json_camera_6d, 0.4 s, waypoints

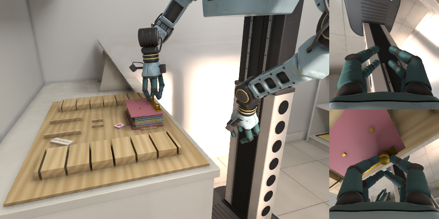R -39 -51 894, 8 94 33, 33 -34 88, 19, tips 18 -16 131, 19 18 131, -19 6 127, -19 -6 127. L 281 92 841, 13 67 73, -63 -51 58, 19, tips 19 18 131, 19 -18 131, -19 -18 131, -19 18 131. Base. Camera 1140, -2 -94 -34
{"right": {"position": [-0.039, -0.051, 0.894], "rotation": [-0.942, -0.035, 0.334, 0.326, -0.336, 0.884], "gripper": 0.019, "thumb": [0.018, -0.016, 0.131], "index": [0.019, 0.018, 0.131], "middle": [-0.019, 0.006, 0.127], "ring": [-0.019, -0.006, 0.127]}, "left": {"position": [0.281, 0.092, 0.841], "rotation": [-0.766, 0.535, -0.356, -0.630, -0.513, 0.583], "gripper": 0.019, "thumb": [0.019, 0.018, 0.131], "index": [0.019, -0.018, 0.131], "middle": [-0.019, -0.018, 0.131], "ring": [-0.019, 0.018, 0.131]}, "base": [0.000, 0.000, 0.000]}

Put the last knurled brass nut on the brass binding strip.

{"right": {"position": [-0.053, -0.048, 0.885], "rotation": [-0.156, -0.273, 0.949, 0.987, -0.069, 0.143], "gripper": 0.005, "thumb": [0.018, -0.004, 0.126], "index": [0.019, 0.000, 0.124], "middle": [-0.019, 0.000, 0.124], "ring": [-0.019, -0.001, 0.124]}, "left": {"position": [0.282, 0.091, 0.841], "rotation": [-0.766, 0.535, -0.356, -0.630, -0.513, 0.584], "gripper": 0.020, "thumb": [0.019, 0.018, 0.131], "index": [0.019, -0.018, 0.130], "middle": [-0.019, -0.018, 0.130], "ring": [-0.019, 0.018, 0.130]}, "base": [0.000, 0.000, 0.000]}
